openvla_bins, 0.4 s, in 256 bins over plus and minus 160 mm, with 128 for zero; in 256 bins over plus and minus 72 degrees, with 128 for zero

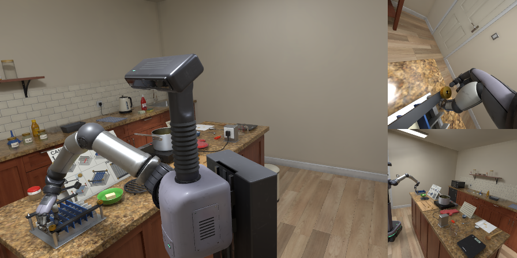R -531 362 990, 7 96 26, -23 27 -94, 22, tips 12 15 105, 12 63 106, 6 36 62, -8 34 55. Base. Camera 657, -8 -96 -26

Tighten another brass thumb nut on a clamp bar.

128 128 128 124 76 114 68 128 128 128 128 128 128 128 128 128 128 128 128 128 128 128
